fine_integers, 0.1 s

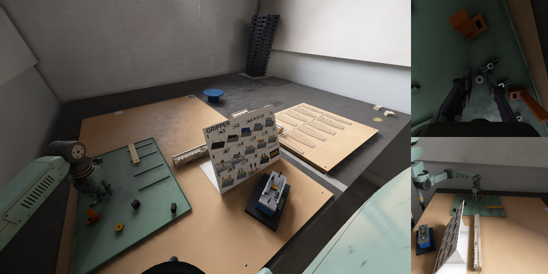R 720 162 28, 0 0 -100, 48 88 0, 31. Base. Camera 230 -45 579, 67 -41 -62, -52 -86 0
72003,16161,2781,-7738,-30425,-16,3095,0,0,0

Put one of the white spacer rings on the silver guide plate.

71994,16154,2816,-7739,-30420,-21,724,4,1,0
